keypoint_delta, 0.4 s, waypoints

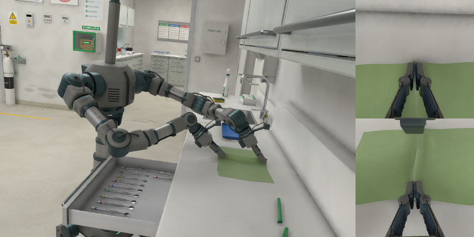R 243 485 1208, 77 64 -3, -5 0 -100, 2. L 422 483 1188, 63 77 -9, -14 0 -99, 2. Base. Camera 609, 2 27 96, 100 -9 0

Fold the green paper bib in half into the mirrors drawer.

R478433507500499512502500503 L478434514499499490502499498 B500500500
